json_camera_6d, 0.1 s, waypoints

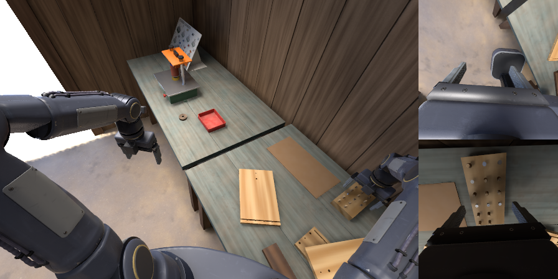R 622 233 817, 0 65 76, 53 64 -56, 108. L -227 63 684, 0 65 76, 98 16 -13, 100. Base. Head 12 49. Camera 840, 0 -65 -76
{"right": {"position": [0.622, 0.233, 0.817], "rotation": [0.850, -0.400, 0.343, 0.527, 0.642, -0.557], "gripper": 0.108}, "left": {"position": [-0.227, 0.063, 0.684], "rotation": [0.207, -0.739, 0.641, 0.978, 0.160, -0.132], "gripper": 0.100}, "base": [0.000, 0.000, 0.000], "head": [0.208, 0.858]}

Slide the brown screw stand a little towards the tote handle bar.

{"right": {"position": [0.622, 0.241, 0.827], "rotation": [0.854, -0.390, 0.344, 0.520, 0.645, -0.559], "gripper": 0.108}, "left": {"position": [-0.227, 0.063, 0.685], "rotation": [0.208, -0.739, 0.641, 0.978, 0.163, -0.130], "gripper": 0.100}, "base": [0.001, 0.000, 0.000], "head": [0.208, 0.858]}
